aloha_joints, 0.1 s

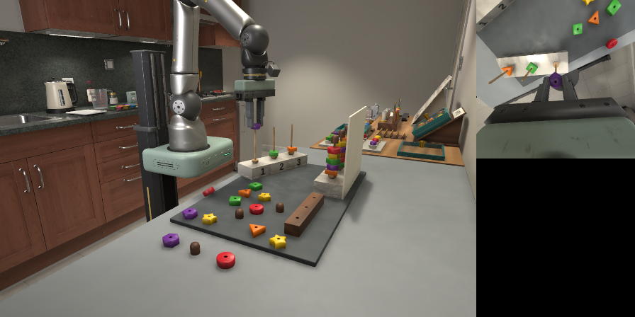R joints -10 2 -29 124 1 54 6, 382 -116 168, 0 0 -100, -43 -90 0, 24. Torso joints 502. Base. Camera 761 -892 314, -47 84 -28, 87 49 -2
[-0.167, 0.028, -0.502, 2.171, 0.020, 0.946, 0.100, 0.21, 0.502, 0.000, 0.000, 0.000]

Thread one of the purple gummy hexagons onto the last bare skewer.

[-0.164, 0.039, -0.502, 2.182, 0.028, 0.922, 0.092, 0.19, 0.502, 0.000, 0.000, 0.000]
